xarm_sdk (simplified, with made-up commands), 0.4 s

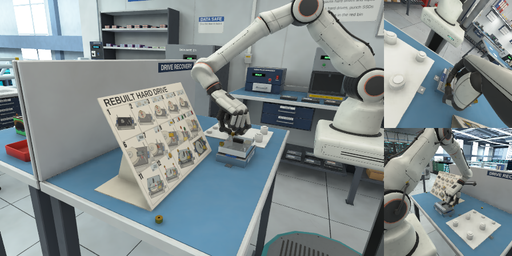R 487 181 52, -4 0 -100, -100 4 4, 1, tips 22 51 154, 27 82 157, 10 64 89, -14 61 79, -31 60 72. Base. Camera 218 1053 369, 45 -84 -31, -88 -48 4
arm.set_servo_cartesian([487.4, 181.0, 52.3, 177.7, -0.1, -92.4])
arm.set_gripper_position(4)
arm.move_thumb(21.7, 50.8, 154.4)
arm.move_index(26.8, 81.9, 156.7)
arm.move_middle(9.5, 63.8, 89.3)
arm.move_ring(-14.2, 61.2, 79.2)
arm.move_little(-31.1, 59.5, 71.8)
base.move(0.0, 0.0, 0.0)

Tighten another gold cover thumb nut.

arm.set_servo_cartesian([488.3, 182.2, 52.6, 178.2, 0.3, -81.9])
arm.set_gripper_position(20)
arm.move_thumb(21.7, 48.4, 154.5)
arm.move_index(26.6, 82.9, 156.7)
arm.move_middle(9.5, 63.9, 89.3)
arm.move_ring(-14.4, 61.6, 78.9)
arm.move_little(-30.2, 58.8, 72.7)
